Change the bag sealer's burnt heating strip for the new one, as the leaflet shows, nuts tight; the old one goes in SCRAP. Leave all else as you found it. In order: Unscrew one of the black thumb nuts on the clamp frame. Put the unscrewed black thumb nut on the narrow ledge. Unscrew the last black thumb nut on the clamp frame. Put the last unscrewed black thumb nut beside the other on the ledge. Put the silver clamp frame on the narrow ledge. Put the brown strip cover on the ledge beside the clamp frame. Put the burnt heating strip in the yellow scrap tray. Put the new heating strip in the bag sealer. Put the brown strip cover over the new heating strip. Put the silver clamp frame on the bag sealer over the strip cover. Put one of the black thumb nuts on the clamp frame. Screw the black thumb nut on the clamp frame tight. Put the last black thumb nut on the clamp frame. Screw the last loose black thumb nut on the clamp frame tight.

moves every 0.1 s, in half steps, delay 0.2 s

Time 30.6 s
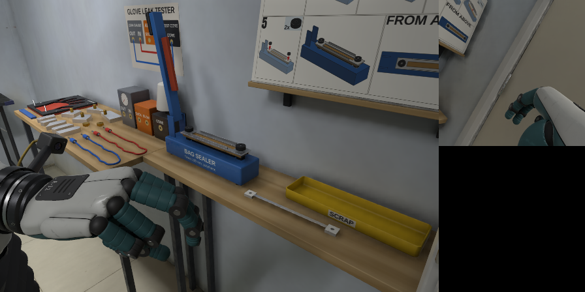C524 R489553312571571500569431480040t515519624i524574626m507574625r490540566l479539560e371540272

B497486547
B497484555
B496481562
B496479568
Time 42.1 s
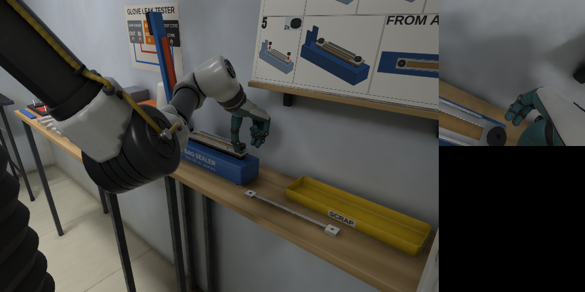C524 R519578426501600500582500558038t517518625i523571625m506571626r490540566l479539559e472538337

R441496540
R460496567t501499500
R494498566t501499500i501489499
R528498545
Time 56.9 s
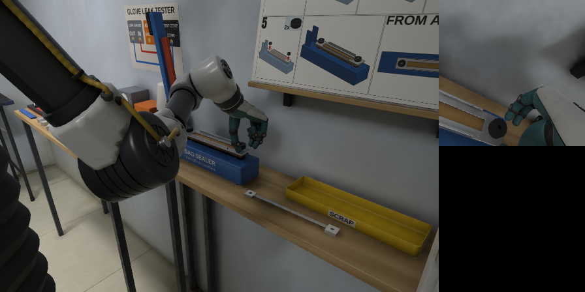C524 R516578427500600500581499558032t513524624i524571625m506571625r490540566l479539559e470540336

hold
Rt501500500
hold
hold
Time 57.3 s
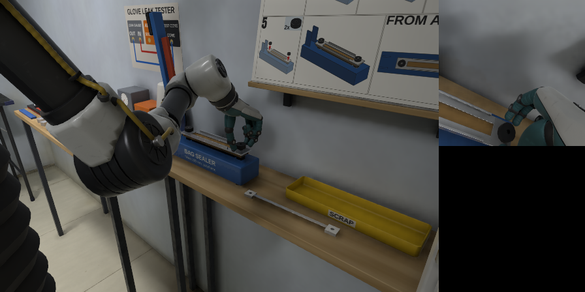C524 R514578428501600500581500558034t514523625i524571625m506571625r490540566l479539559e469540337

Rt500506499i500490500m500491500
R496496500
R496496500500492500500t500505500i500495500m500496500
R498496500500484500500t500502500
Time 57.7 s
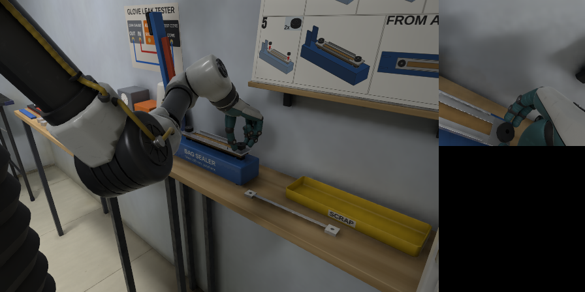C524 R514578428501600500581500558026t515525624i524566626m506566625r490540566l479539559e469540337

R498496500500470500500t502510497i499495498m500497498r500501498l500500499
R498496500500458500500t502518495i498490497m499493497r500500497l500500497
R498492498500456500500t503519494i498489497m499492497r500500497
R498488498500460500500t502516495m500494498r500500497l501500497
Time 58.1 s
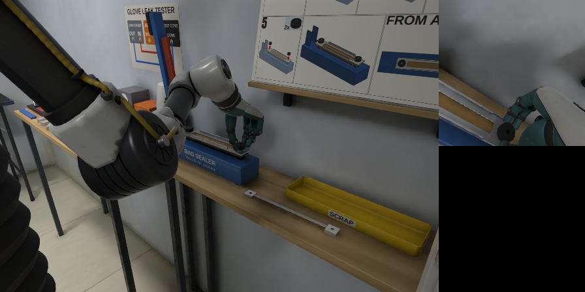C524 R514578428501600500571500570021t515528624i524565625m506563624r490540565l479540559e471539335

R498484500500470500500t502512497i499490497m500496499r500500497
R498478500502478500500r500500497l500501498
R498474500502488500500r500500497l500500498
R498474498l500500498
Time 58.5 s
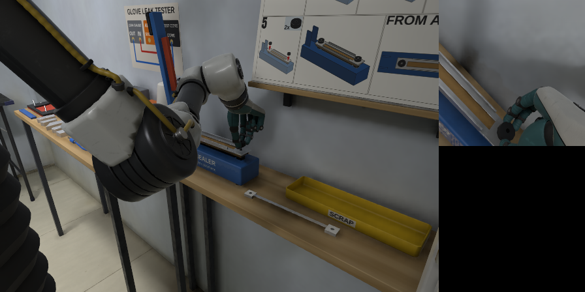C524 R514576428501600500551500586019t515529624i524565626m506562624r490540561l479540555e478537331

R498480500r500501497l500501498
hold
hold
Rr499501499l500501499
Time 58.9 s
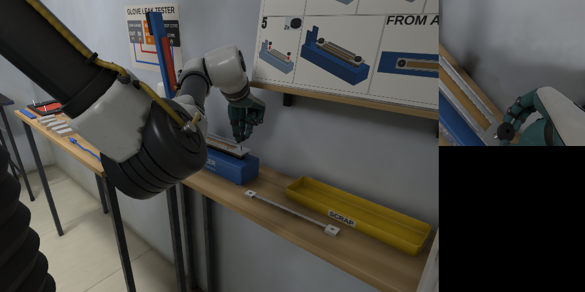C524 R514572428501600500548499588019t514529624i524564625m506562624r490540558l479541552e481535330

R502498496500502500500
R524506487502512500500
R549518476506522498500r500502499
R565544470504530498500
R563568470500530500500
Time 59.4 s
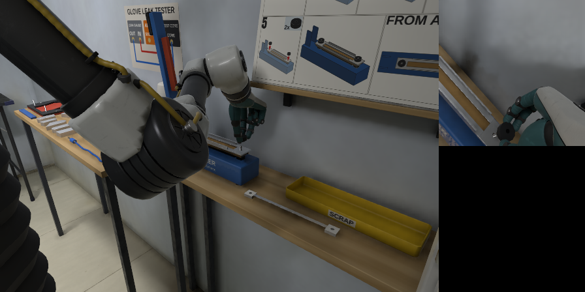C524 R516573428501600501551499586019t514529624i524564625m506562624r490541557l478542551e482534329

R549582478498526502500t503514496i498490497
R536582485496518502500t503516495i498489496m500495498
R520570491496510502500t503518494i498488496m500494498
R508556496t503519494i498487496
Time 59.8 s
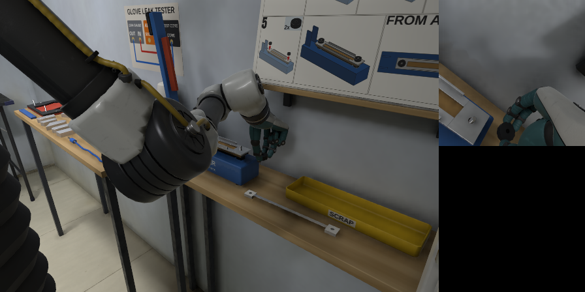C524 R529586422501600502567498574019t515529624i524564625m506562624r490543556l478542551e482534328

R500536498
R498522498t502512497i498490497m500497499
R498508498
R498504500
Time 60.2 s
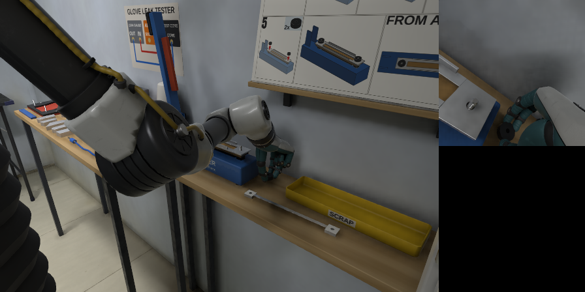C524 R532599421499600500570501571019t515529624i524565625m506561624r490543556l478542551e477536333

R498500500i499490497
hold
hold
Rt501507499i499495499m500499500
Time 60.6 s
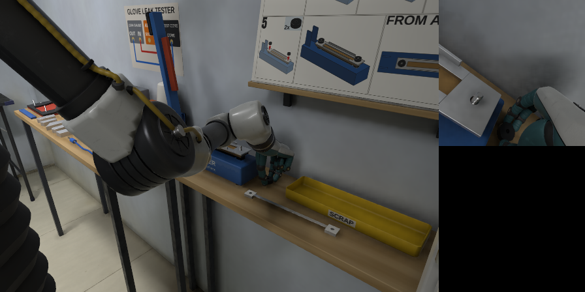C524 R532601421500600500570500571020t515528624i523565625m506561624r490543556l478542551e477537334

Rt500499500i499500500m500499500
Rt500498500i500502500m500502500
Rt500496500i500504500m500504500
Rt500493500i500508500m500511500r500499502l500499501
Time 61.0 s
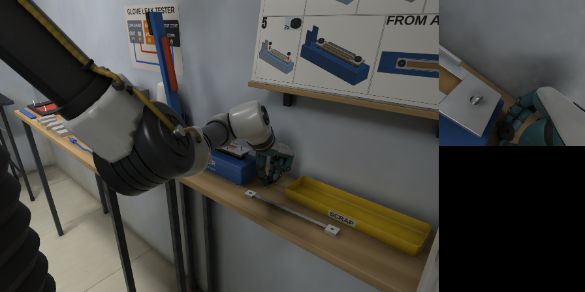C524 R532600421500600500570500571021t515527624i523565626m506562625r490543556l478542551e477537334

Rt500494500r500497503l501498505
Rt500497500i500504500r500499505l500499503
Rr500499503l501498503
Rm501501501r500500502l501498503
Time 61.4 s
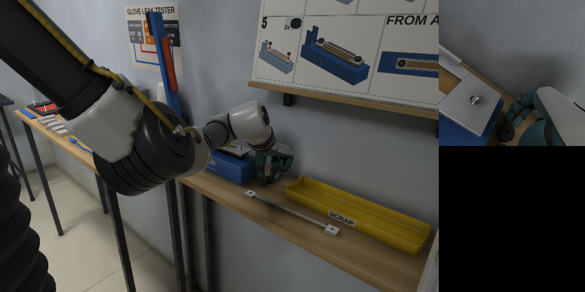C524 R532601421500600500570500571036t515521624i523572626m506571625r490542558l478541553e477537334

R498494500r500500502
R498492500r500500502l500500502
R498490498r500500502
R498488498r500500502l500500501
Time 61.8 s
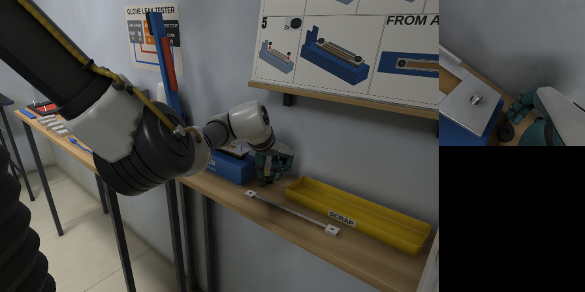C524 R532600421500600500570500571038t515520624i523573626m507574626r490541562l479538557e477537334

R498486500r500500502l500500502
R498480500r500500502
R498474498
R498474498
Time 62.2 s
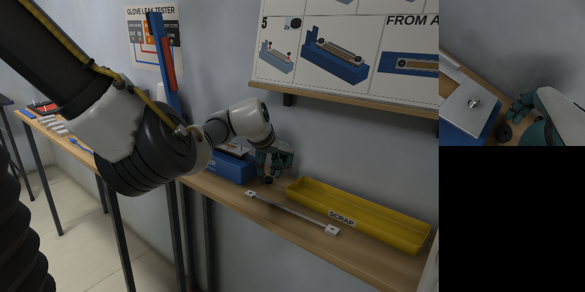C524 R532598421500600500570500571038t515520624i523573626m507574626r490541565l478539560e478536333

hold
hold
hold
R488462502510500490500t501504499i500497499m500497499
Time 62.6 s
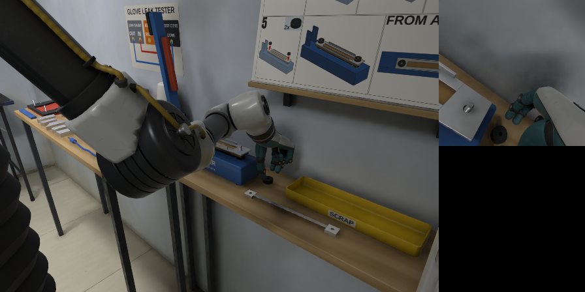C524 R532595421500600500570500571038t515520624i523573626m507574626r490541565l478539560e479536332

R476430503521500477500t501515498i500492499m499492498r500500498l501501498
R464422503533500467500t501507499i500497499m500496499r500499500l501500499
R454434506539498463500t501515497i499492499m500492498r500500498l500501498
R448448510541498463500t499492501i500503501m500504501r500500502l500500501
R448458514539496465500
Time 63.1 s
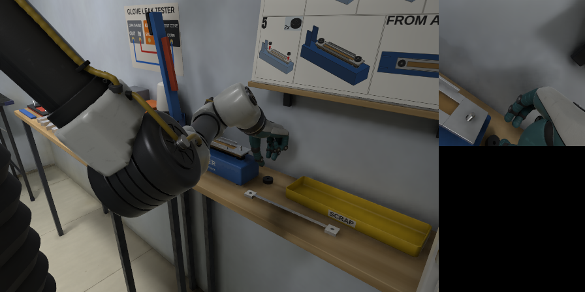C524 R528583422517597517568476569023t516530623i523568624m506568624r490540565l479539559e477538319

R447462518535496469500t499489502r500500502
R439462522533496471500
R431460530533494473500
R421462539523492481500
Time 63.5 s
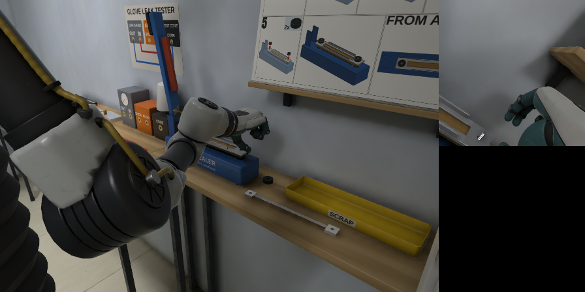C524 R520574425536585538559447561032t515524624i523570625m506571625r490540566l479539560e471542313

R418462549514490492500
R416462559508490498500
R420468565504492502500
R424476571498492506500
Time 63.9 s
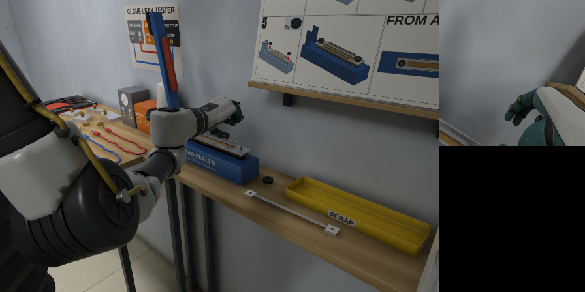C524 R503565435545571555547429553034t515522624i523571626m506572625r490540566l479539560e458547318

R430482572492490510500
R448490566481492517500
R462496555473494523500
R468502551465494527500
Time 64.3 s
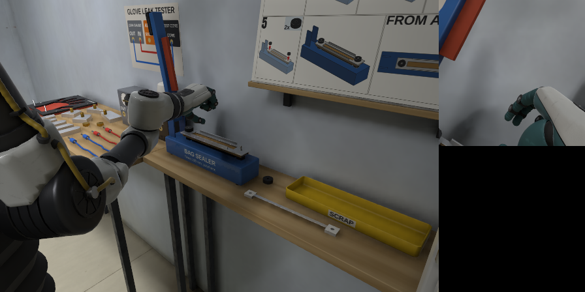C524 R489561447539573556547432556034t515522624i523571626m506572625r490540566l479539560e447549328

R472508549459492531500
R474512549453492536500
R477522545451492536500
R481530539453494532500
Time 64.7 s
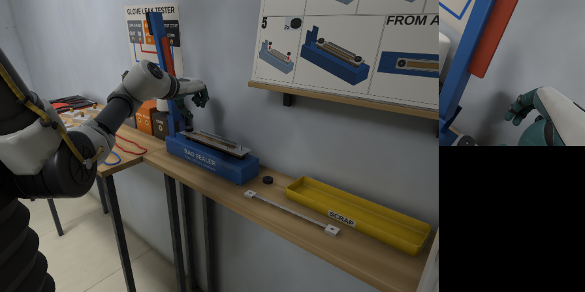C524 R481564459518592534555462574034t515522624i523571626m506572625r490540566l479539560e441543351

R489536524465496523500
R492534512478498515500
hold
R498502498
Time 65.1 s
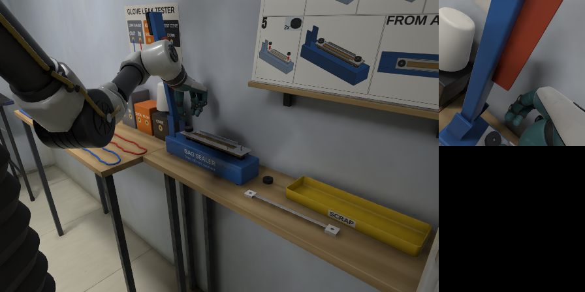C524 R477570465499600508557494582034t515522624i523571626m506572625r490540566l479539560e443535365

hold
hold
R496510498
R496522498
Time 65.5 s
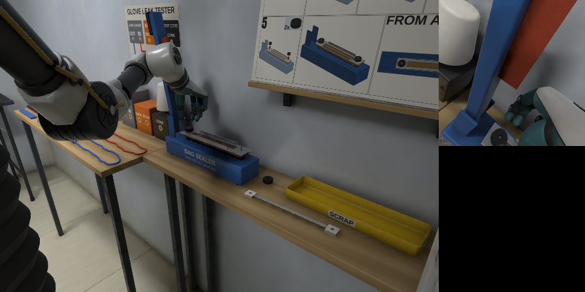C524 R477573466496600504557499582034t515522624i523571626m506572625r490540566l479539560e443534367

R496528496
R496524496
R496516496
hold
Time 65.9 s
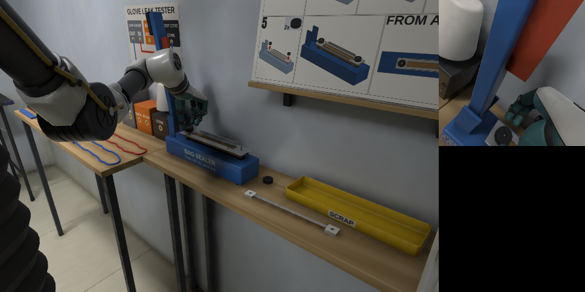C524 R477577466496600504557499582034t515522624i523571626m506572625r490540566l479539560e443534366

hold
R474496515
R459496529500502502500
R489494530
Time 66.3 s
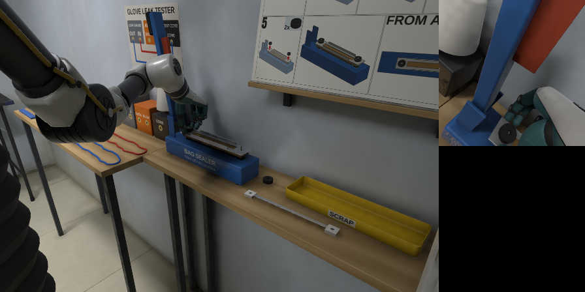C524 R476580465496600504557499582034t515522624i523571626m506572625r490540566l479539560e443535366

R539496517
R564496484
R554496452
R528496435t491506499
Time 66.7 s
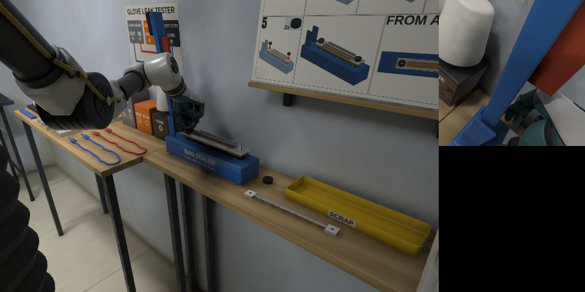C524 R475580471495600504557500582035t516521624i523571626m506572625r490540566l479539560e442530371

R494496440t489511499
R451496472t495507499
R432498504500498498500
R437500538t499499500m500496499
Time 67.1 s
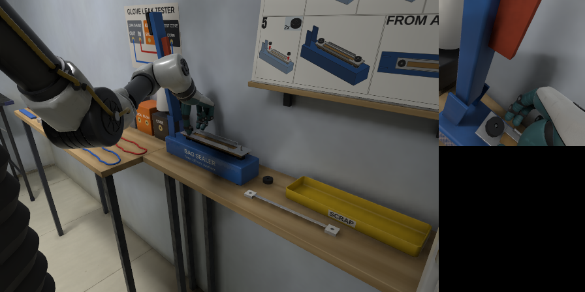C524 R480579460495600505558499582034t516524624i523571626m506575626r490540566l479539560e444538361

R460500557t502498501i501491499
R502498550i500495499m501494499
R545496529i500499500m500497500
R564496490m500499500
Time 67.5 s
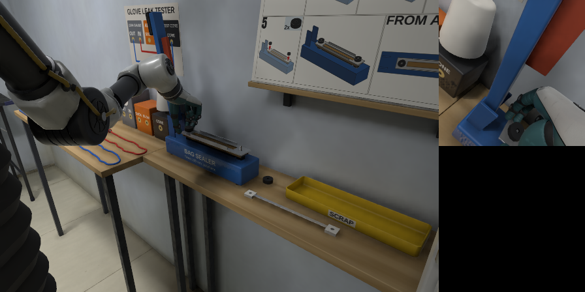C524 R471579469496600504557499582033t514523624i524571625m506572625r490540566l479539560e440532370

R557496458i500501500m500501500
R532498437t492505499m500501500
R500496438500500498500
R455496467t493509498
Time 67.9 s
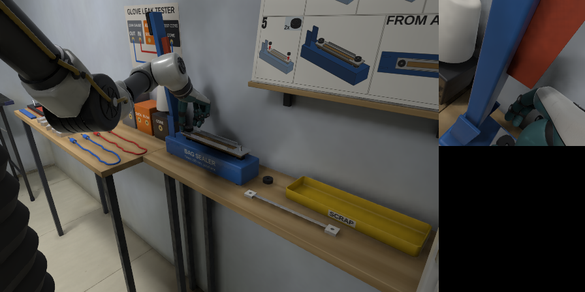C524 R479579468495600505557499582042t526514626i524571625m506571625r490540566l479539560e445533368

R432498498t493502499
R435500534t498500500
R454500556t502498500i501491499
R496500552t503497500i500493499m501494499
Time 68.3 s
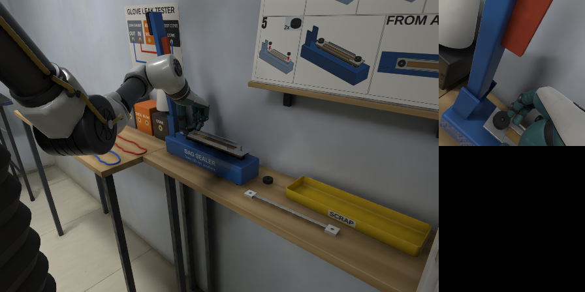C524 R476579461496600505558498582035t512525624i523579626m506572625r490540566l479539560e442538361

R537496535t502498500i500499500
R562496496m500499500
R559496462
R536496439m500501500
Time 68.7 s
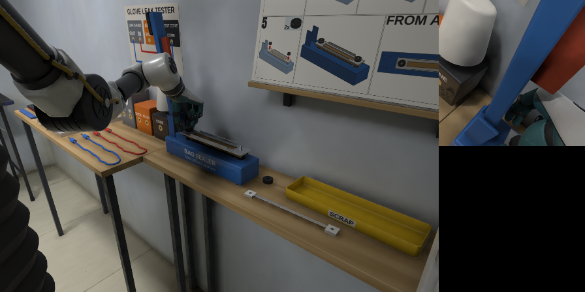C524 R474579471496600504557499582033t515523624i524570625m506571625r490540566l479539560e441531371

R506496436t490510500
R459496461t495507499
R434498492t495500500
R433500530t497498500
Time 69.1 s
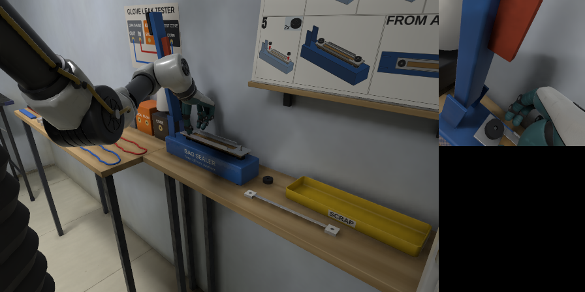C524 R481579461495600505557498582031t518525624i524571625m506572625r490540566l479539560e445538361

R450500556t500498500i501492499
R488498554t501499500i500491499m501495500
R531496537i500498500
R560496502i500501500
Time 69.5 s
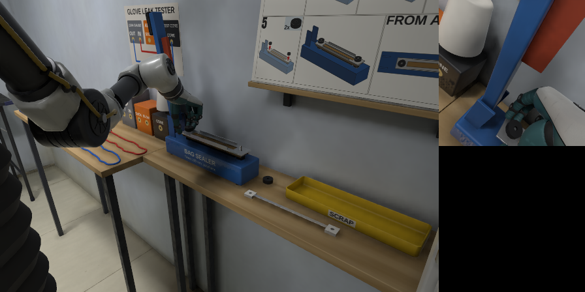C524 R472579466496600504558499582035t514523624i524572625m506574625r490540566l479539560e439535366

R563496468
R542496441m500501500
R512496434t490508500
R465496457t494508499
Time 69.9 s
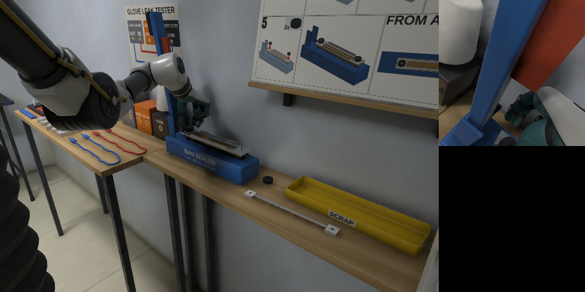C524 R479579469494600505557500582041t526515625i524571625m507571626r490540566l479539560e445532369

R436498488
R433500526t497499500m500498499
R446500554t500498501i501493500
R482498557t501498500i500490499
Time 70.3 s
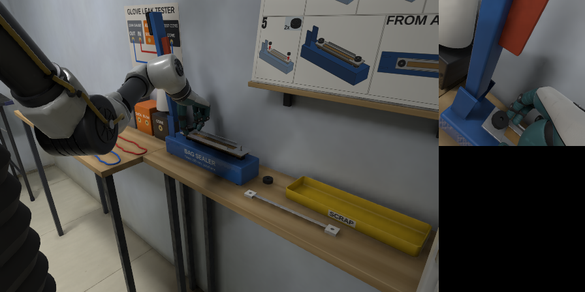C524 R477579460496600505558498582036t514524624i523578626m507573626r490540566l479539560e443538361

R525496543t501499500i500498500m500495499
R558494506
R563496472m500500501
R544496445i500501500
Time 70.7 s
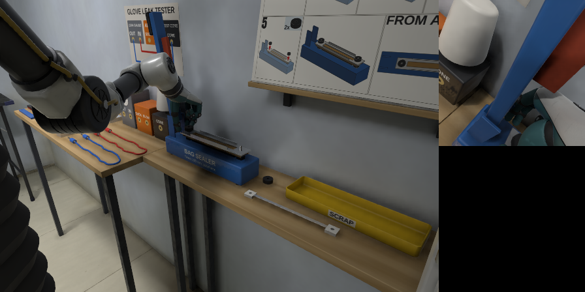C524 R473579471496600504557499582033t515522624i524570625m507572625r490540566l479539560e441531371

R518496433t490507499
R472496453t492510499
R439498482t496502500
R433498520t496499500m500499499
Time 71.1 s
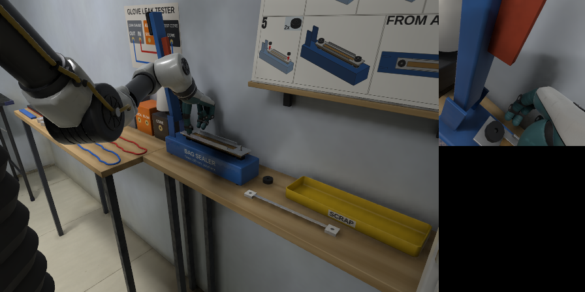C524 R482579462495600505557499582035t518522624i524571625m507572626r490540566l479539560e446536363

R442500550t500498500
R476498557t501498500i500490499m500498499
R516496548m500494499
R554494514i500499500m500498500
